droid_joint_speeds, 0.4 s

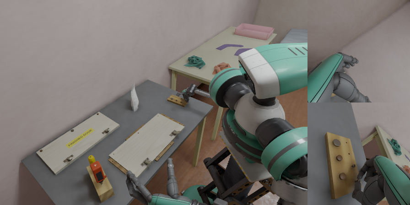R joints -38 12 60 104 7 -64 43, 36 -690 22, -15 -7 -99, 3 -100 6, 1, tips 18 34 107, 19 55 108, 6 44 73, -10 40 65, -21 39 58. L joints 25 26 13 121 79 -61 69, 488 173 507, 14 -99 8, -99 -14 1, 96, tips 15 12 123, 21 -106 124, 4 -106 125, -13 -107 122, -28 -104 102. Torso joints 333. Base. Camera 530 468 970, -15 -77 -61, -98 21 -3

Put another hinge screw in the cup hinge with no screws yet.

[-0.07, -0.09, -0.07, 0.42, -0.03, -0.24, 0.05, 1.00, 0.000, 0.000, 0.000, 0.000, 0.000, 0.000, 0.000, 0.000, 0.000, 0.000, 0.000, 0.000, 0.000, 0.000, 0.000, 0.00, 0.00, 0.00, 0.00, 0.00, 0.00, 0.00, 0.00, 0.000, 0.000, 0.000, 0.000, 0.000, 0.000, 0.000, 0.000, 0.000, 0.000, 0.000, 0.000, 0.000, 0.000, 0.000, -0.001, 0.000, 0.000, 0.000]
